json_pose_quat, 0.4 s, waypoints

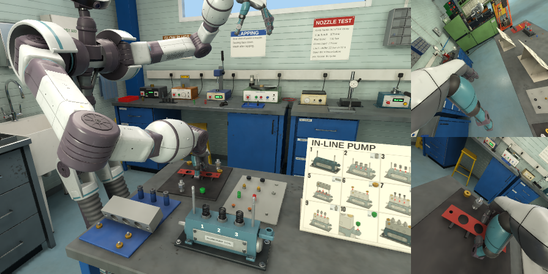R 462 124 14, 1 -1 -100, -9 100 -1, 23, tips 24 27 133, 25 88 136, 8 54 93. L 635 370 638, -1 0 -100, -96 -27 1, 119, tips 21 14 152, 30 -130 154, 6 -130 154. Base. Camera 873 -817 540, -36 88 -32, 93 37 -3
{"right": {"position": [0.462, 0.124, 0.014], "rotation": [0.003, -0.043, 0.999, -0.003], "gripper": 0.023, "thumb": [0.024, 0.027, 0.133], "index": [0.025, 0.088, 0.136], "middle": [0.008, 0.054, 0.093]}, "left": {"position": [0.635, 0.370, 0.638], "rotation": [0.002, 0.798, -0.603, -0.003], "gripper": 0.119, "thumb": [0.021, 0.014, 0.152], "index": [0.030, -0.130, 0.154], "middle": [0.006, -0.130, 0.154]}, "base": [0.000, 0.000, 0.000]}

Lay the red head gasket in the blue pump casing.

{"right": {"position": [0.462, 0.124, 0.013], "gripper": 0.007, "thumb": [0.025, 0.032, 0.132], "index": [0.026, 0.083, 0.134], "middle": [0.008, 0.053, 0.089]}}
